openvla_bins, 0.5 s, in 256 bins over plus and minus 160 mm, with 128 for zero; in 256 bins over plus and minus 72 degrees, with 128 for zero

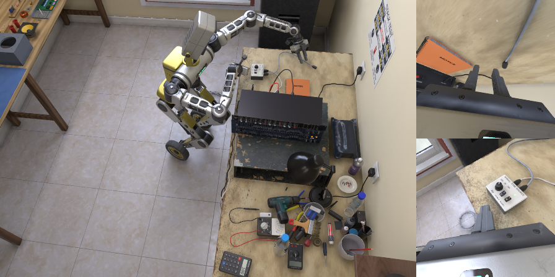R 231 -451 2291, 40 -23 89, 88 38 -29, 0. L 622 -510 2325, 38 82 42, 82 -51 25, 29. Base. Camera 2587, -6 -52 -85

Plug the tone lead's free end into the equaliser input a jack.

128 128 128 128 128 128 0 165 121 138 128 112 105 68 128 128 128
